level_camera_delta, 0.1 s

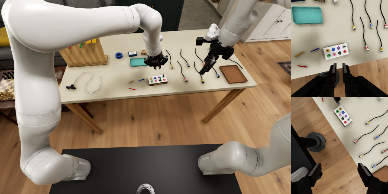R 282 416 447, -13 99 9, 46 -2 89, 85. L 68 506 542, 20 94 26, 98 -20 -4, 15. Camera 693, 0 84 54, 100 0 0

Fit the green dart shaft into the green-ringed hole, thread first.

R500500500 L521531514512525506500
